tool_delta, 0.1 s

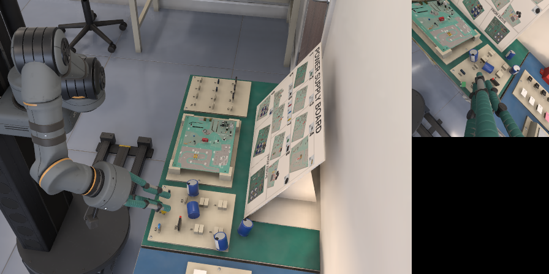R -105 916 635, 66 71 24, 75 -64 -16, 22. Base. Camera 1775, 0 73 68, 100 0 0

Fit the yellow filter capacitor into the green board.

R500499499497501482500 B500500500
